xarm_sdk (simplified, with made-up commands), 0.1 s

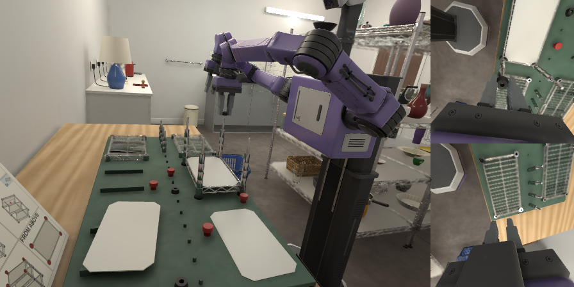R 443 -296 263, 21 0 -98, 98 3 21, 20. L 437 -68 219, 0 0 -100, 100 2 0, 23. Base. Camera 728 832 407, -27 -91 -32, -96 25 10
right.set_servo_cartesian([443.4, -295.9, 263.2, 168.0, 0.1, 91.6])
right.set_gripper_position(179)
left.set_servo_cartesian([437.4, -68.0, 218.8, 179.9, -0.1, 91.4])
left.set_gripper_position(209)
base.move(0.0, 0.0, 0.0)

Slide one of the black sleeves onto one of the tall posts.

right.set_servo_cartesian([443.4, -296.2, 263.1, 168.0, 0.1, 91.6])
left.set_servo_cartesian([437.8, -65.9, 207.7, 179.9, -0.2, 91.4])
left.set_gripper_position(0)
